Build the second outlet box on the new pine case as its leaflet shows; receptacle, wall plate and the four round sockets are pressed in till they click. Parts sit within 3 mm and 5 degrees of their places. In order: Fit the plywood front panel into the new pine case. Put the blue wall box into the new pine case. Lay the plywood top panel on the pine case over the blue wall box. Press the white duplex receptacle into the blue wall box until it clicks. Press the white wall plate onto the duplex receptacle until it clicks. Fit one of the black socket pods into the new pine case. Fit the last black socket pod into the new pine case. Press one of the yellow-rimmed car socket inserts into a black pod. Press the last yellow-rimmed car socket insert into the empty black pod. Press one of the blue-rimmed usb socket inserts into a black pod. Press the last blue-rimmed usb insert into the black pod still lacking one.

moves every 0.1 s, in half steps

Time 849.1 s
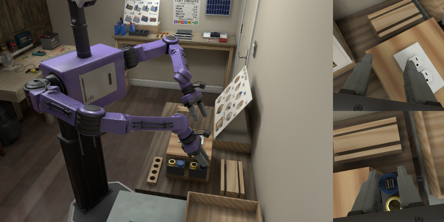C533 R543698455555583491482502402030e436630434 L543681512542577451425500434050e505626620

R498522499
R500530500
R500528500
R503526499
R503524499
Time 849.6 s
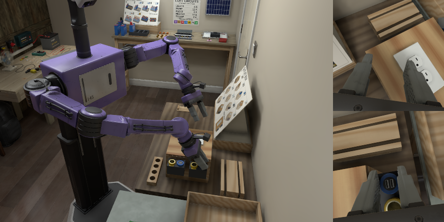C533 R543703455555583491482502402030e436633435 L543681512542577451425500434050e505626620

R503522499
R503524499
hold
hold
R500514500
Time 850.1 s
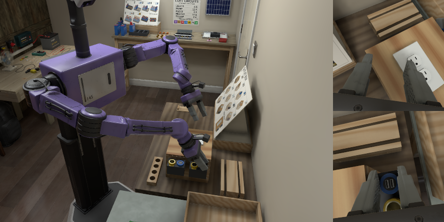C533 R543703455556582491482502402030e437634435 L543681512542576451425500434050e505626620

R498504499
R497498501
R497494501
R497492501
hold
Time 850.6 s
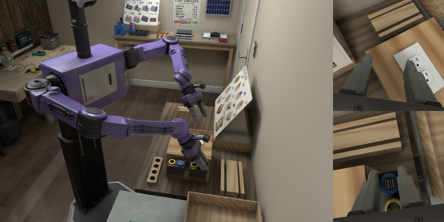C533 R543703455555583491482501402030e436633434 L543681512542577452425500434050e505626620

hold
hold
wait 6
R497502501
R497508501
hold
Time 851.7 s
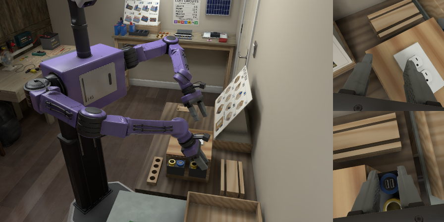C533 R543703455556583491482502402030e436633434 L543681512542577451425500434050e505626620

R499506502500500500510
R500502500500500500506
hold
hold
R500500500
